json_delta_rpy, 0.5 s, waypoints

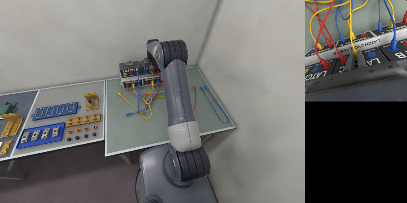R 708 -2 140, 18 0 -98, 0 100 0, 11. Base. Camera 9 139 753, 56 -12 -82, -20 -98 0

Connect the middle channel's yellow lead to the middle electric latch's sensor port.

{"arm": {"position": {"x": 0.8, "y": 0.3, "z": -1.1}, "rotation": {"roll": -0.3, "pitch": -1.3, "yaw": 0.0}, "grip": 0.22}, "base": {"forward": 0.8, "left": 0.0, "turn_left": 0.0}}
